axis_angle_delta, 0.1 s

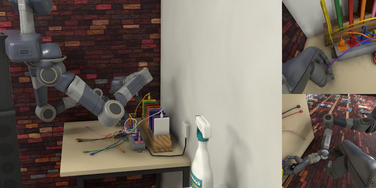R 468 31 234, 26 82 -52, -95 31 2, 17, tips 15 24 124, 15 69 125, 6 43 74, -10 40 66, -22 39 60. L 535 139 -3, 5 -35 -93, -99 11 -9, 1, tips 18 -35 106, 18 -59 108, 6 -43 74, -10 -40 66, -21 -39 59. Base. Camera -228 -1751 739, 41 88 -26, 91 -42 -1

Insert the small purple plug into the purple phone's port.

right position: 0.0 0.0 0.0; rotation: -0.90 -0.11 -0.41 0.1; gripper: 1.7; thumb: 0.0 0.0 0.0; index: 0.0 0.0 0.0; middle: 0.0 0.0 -0.1; ring: 0.0 0.0 0.0; little: 0.1 0.0 -0.1
left position: 0.0 0.0 -0.1; rotation: 0.76 0.58 -0.28 0.1; gripper: 0.0; thumb: 0.0 -0.1 0.1; index: 0.1 0.5 0.0; middle: 0.0 0.0 0.0; ring: 0.0 0.0 0.0; little: -0.1 0.0 0.0
base: 0.0 0.0 0.0
